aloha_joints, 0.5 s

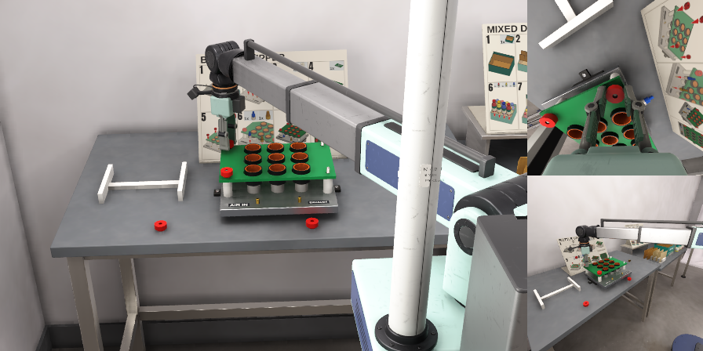R joints -29 90 222 222 0 -90 -36, 841 438 113, 0 0 -100, 90 -43 0, 28. Torso joints 698. Camera -847 385 923, 88 -2 -48, -4 -100 -3
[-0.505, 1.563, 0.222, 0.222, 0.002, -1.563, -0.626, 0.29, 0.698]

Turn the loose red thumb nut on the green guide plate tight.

[-0.505, 1.562, 0.222, 0.222, 0.001, -1.560, 0.609, 0.19, 0.698]
